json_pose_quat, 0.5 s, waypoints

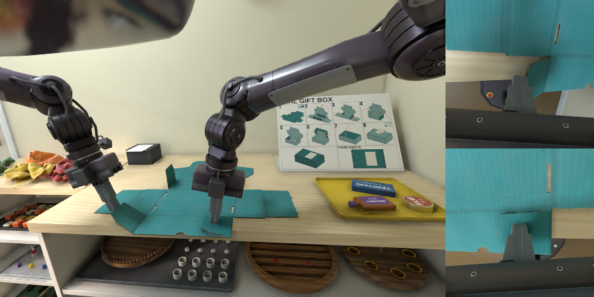R 367 -64 21, 2 18 -98, 1 -98 -18, 0. L 363 189 49, 2 -29 -96, 1 -96 29, 0. Base. Camera -59 -157 304, 95 14 -26, 13 -99 -5
{"right": {"position": [0.367, -0.064, 0.021], "rotation": [0.089, -0.996, -0.004, -0.009], "gripper": 0.000}, "left": {"position": [0.363, 0.189, 0.049], "rotation": [0.144, 0.989, 0.008, 0.011], "gripper": 0.000}, "base": [0.000, 0.000, 0.000]}

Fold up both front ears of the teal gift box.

{"right": {"position": [0.367, -0.063, 0.015], "rotation": [0.096, -0.995, -0.002, -0.007]}, "left": {"position": [0.365, 0.103, 0.049], "rotation": [0.160, 0.987, 0.007, 0.012]}}
